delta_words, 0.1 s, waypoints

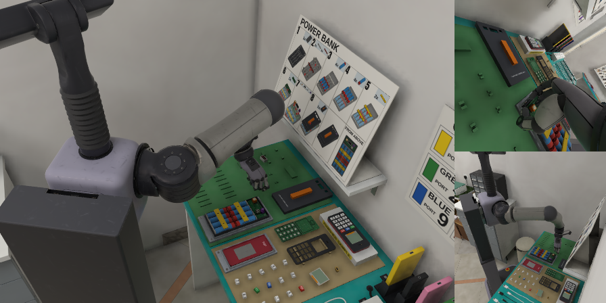R 95 1003 933, 0 100 0, 65 0 -76, 13, tips 14 22 91, 14 57 92, 5 36 60, -8 34 55. Base. Camera 1052, 0 67 74, 100 0 0

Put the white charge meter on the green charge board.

R right 9 down 2 away 35 ccw 23 open 1t500500499i500500500m500500502r500500500 B500500501
